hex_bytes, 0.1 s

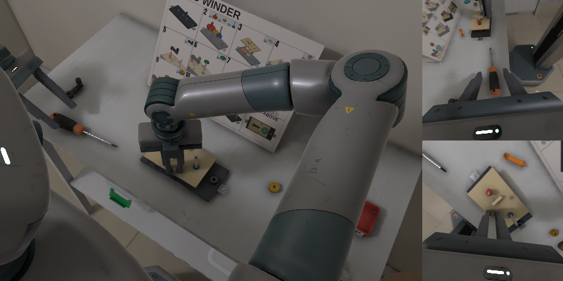R -68 800 424, 0 100 0, 100 0 9, 17. L -364 791 570, 63 72 -29, -42 0 -91, 62. Base. Camera 850, 2 85 53, 100 -3 0

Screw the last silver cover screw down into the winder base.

7FE804802800800800DE180080080080080080083D800800800
